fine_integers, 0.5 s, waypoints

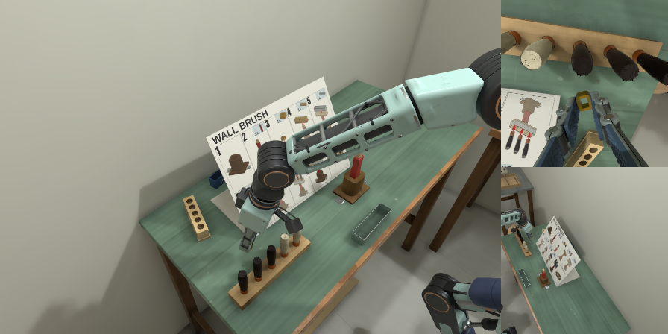R 603 322 76, 23 7 -97, -30 96 0, 20. Base. Camera 278 644 751, 50 -53 -69, -76 -65 -5
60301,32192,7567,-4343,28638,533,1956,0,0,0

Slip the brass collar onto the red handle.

57958,16571,18171,-10199,26094,878,1497,-1,1,0
